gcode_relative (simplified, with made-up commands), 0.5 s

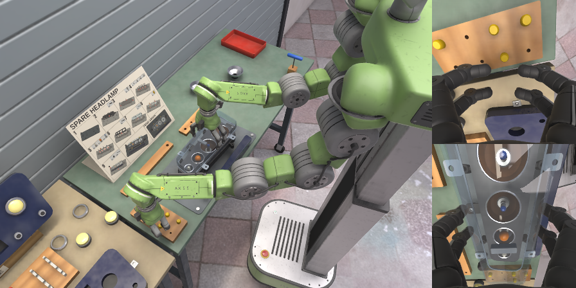R 495 15 122, 0 0 -100, -97 25 0, 100, tips 18 -58 147, 18 57 147, -18 55 147, -18 -56 147. L 556 395 67, 0 -1 -100, -88 48 0, 33, tips 19 24 130, 18 -24 130, -18 -24 130, -18 24 130. Base. Camera 213 749 1094, 20 -58 -79, -94 -33 0

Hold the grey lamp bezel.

T1 G91 G1 X7.2 Y-81.8 Z11.3 A0.0 B0.0 C0.0 S84.8
T2 G91 G1 X-8.6 Y-56.8 Z43.7 A0.3 B-0.1 C2.7 S92.6
T2 M100 (thumb) 0.1 27.1 15.7
T2 M100 (index) 0.0 -28.0 16.3
T2 M100 (middle) 0.0 -27.3 16.3
T2 M100 (ring) 0.0 28.1 16.3
